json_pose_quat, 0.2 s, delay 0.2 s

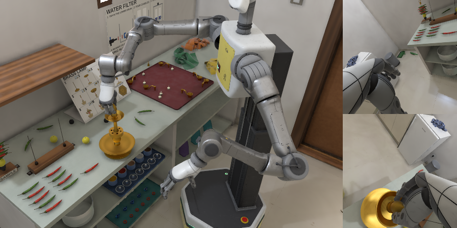R 660 17 277, -13 -32 -94, 34 87 -35, 24, tips 15 29 134, 26 67 135, 7 69 136, -11 45 61. L 421 500 222, 0 0 -100, -99 -17 0, 104, tips 9 10 133, 25 -112 135, 7 -113 135, -11 -113 131. Base. Camera 601 1301 1189, -14 -79 -60, -99 16 2
{"right": {"position": [0.660, 0.017, 0.277], "rotation": [0.034, -0.183, -0.967, 0.172], "gripper": 0.024, "thumb": [0.015, 0.029, 0.134], "index": [0.026, 0.067, 0.135], "middle": [0.007, 0.069, 0.136], "ring": [-0.011, 0.045, 0.061]}, "left": {"position": [0.421, 0.500, 0.222], "rotation": [0.001, 0.765, -0.644, 0.000], "gripper": 0.104, "thumb": [0.009, 0.010, 0.133], "index": [0.025, -0.112, 0.135], "middle": [0.007, -0.113, 0.135], "ring": [-0.011, -0.113, 0.131]}, "base": [0.000, 0.000, 0.000]}

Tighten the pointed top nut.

{"right": {"position": [0.661, 0.015, 0.276], "rotation": [0.104, -0.589, -0.788, 0.142], "gripper": 0.009, "thumb": [0.016, 0.042, 0.131], "index": [0.025, 0.061, 0.134], "middle": [0.007, 0.061, 0.133], "ring": [-0.011, 0.046, 0.060]}, "left": {"position": [0.421, 0.501, 0.224], "rotation": [0.000, 0.765, -0.644, 0.000]}}
